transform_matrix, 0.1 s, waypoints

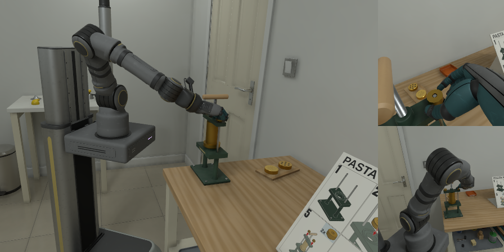R 509 -28 252, 21 76 -61, 96 -27 0, 20, tips 13 16 105, 13 61 105, 5 37 63. Base. Camera 651 -938 503, -26 92 -30, 96 28 5
matrix: 0.161 0.964 0.212 0.509 0.592 -0.266 0.760 -0.028 0.790 0.003 -0.614 0.252; gripper: 0.020; thumb: 0.013 0.016 0.105; index: 0.013 0.061 0.105; middle: 0.005 0.037 0.063
base: 0.000 0.000 0.000

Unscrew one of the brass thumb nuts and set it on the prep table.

matrix: 0.161 0.964 0.213 0.510 0.593 -0.267 0.760 -0.026 0.789 0.004 -0.614 0.251; gripper: 0.011; thumb: 0.013 0.023 0.105; index: 0.013 0.053 0.105; middle: 0.005 0.037 0.062
